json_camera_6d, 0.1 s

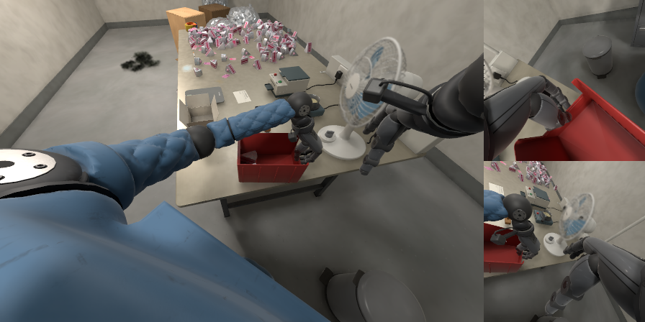R 265 -27 337, 0 60 80, 53 -68 51, 96, tips 17 -13 122, 29 106 124, 6 107 125, -18 107 121. L 218 -7 612, -20 55 81, -96 -29 -4, 3, tips 17 -37 123, 25 -59 124, 6 -55 125, -13 -51 120. Camera 559, 0 -60 -80
{"right": {"position": [0.265, -0.027, 0.337], "rotation": [-0.845, -0.426, 0.322, 0.534, -0.677, 0.506], "gripper": 0.096, "thumb": [0.017, -0.013, 0.122], "index": [0.029, 0.106, 0.124], "middle": [0.006, 0.107, 0.125], "ring": [-0.018, 0.107, 0.121]}, "left": {"position": [0.218, -0.007, 0.612], "rotation": [-0.211, 0.785, -0.582, -0.957, -0.287, -0.041], "gripper": 0.003, "thumb": [0.017, -0.037, 0.123], "index": [0.025, -0.059, 0.124], "middle": [0.006, -0.055, 0.125], "ring": [-0.013, -0.051, 0.120]}}

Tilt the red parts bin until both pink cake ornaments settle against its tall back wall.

{"right": {"position": [0.265, -0.027, 0.336], "rotation": [-0.845, -0.426, 0.322, 0.534, -0.678, 0.505], "gripper": 0.096, "thumb": [0.017, -0.013, 0.122], "index": [0.029, 0.106, 0.124], "middle": [0.006, 0.107, 0.125], "ring": [-0.018, 0.107, 0.121]}, "left": {"position": [0.218, -0.023, 0.592], "rotation": [-0.210, 0.785, -0.582, -0.957, -0.287, -0.041], "gripper": 0.016, "thumb": [0.017, -0.028, 0.123], "index": [0.026, -0.068, 0.124], "middle": [0.006, -0.065, 0.124], "ring": [-0.014, -0.062, 0.120]}}
